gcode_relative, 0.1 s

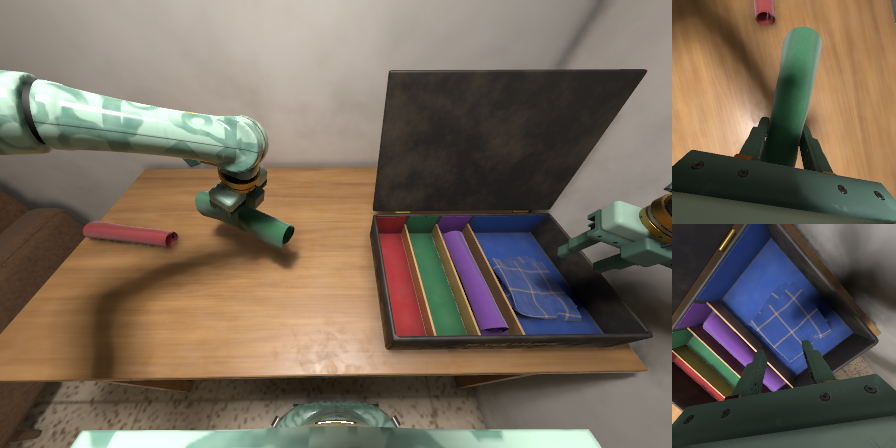R 386 -462 168, 17 0 -99, -50 -86 -8, 49. L 518 217 150, 15 33 -93, 90 -43 0, 41. Base. Head 0 50. Camera 168 0 529, 64 0 -77, 0 -100 0

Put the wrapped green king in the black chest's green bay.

T2 G91 G1 X0.0 Y0.0 Z0.0 A0.0 B0.0 C0.0 S38.7
M100 (base) -1.0 0.0 -0.6
